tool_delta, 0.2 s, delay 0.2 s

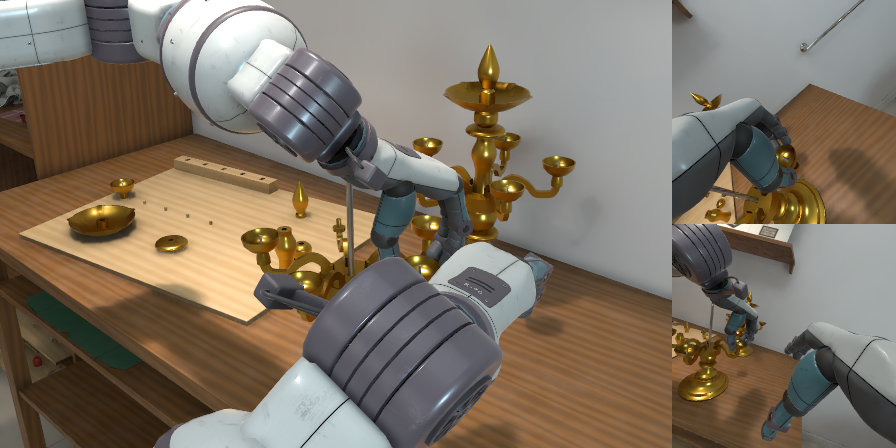R 95 386 566, 3 86 52, 65 -41 64, 119, tips 21 -14 152, 30 130 154, 6 130 155. L 86 428 807, 6 99 11, -82 11 -56, 41, tips 21 -26 153, 34 -86 155, 9 -88 155. Base. Camera 664, -1 42 91, 100 3 0

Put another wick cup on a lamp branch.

R500500500t500500500i500500500m500500500 L501501505501501500485t500491499i500505499m500505499 B500500500
